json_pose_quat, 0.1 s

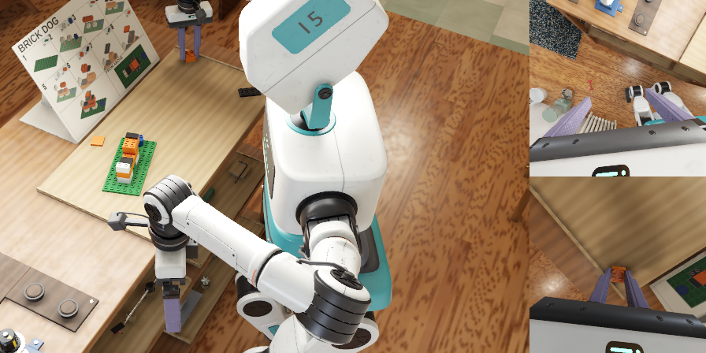R 303 -722 28, 0 0 -100, 97 25 0, 31. L 337 283 268, 0 0 -100, 0 -100 0, 128. Base. Camera 300 973 1338, -10 -67 -74, -99 8 7
{"right": {"position": [0.303, -0.722, 0.028], "rotation": [0.002, 0.611, 0.791, 0.000], "gripper": 0.031}, "left": {"position": [0.337, 0.283, 0.268], "rotation": [0.000, 1.000, 0.000, 0.000], "gripper": 0.128}, "base": [0.000, 0.000, 0.000]}

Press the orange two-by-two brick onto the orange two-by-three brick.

{"right": {"position": [0.303, -0.722, 0.029], "gripper": 0.000}}
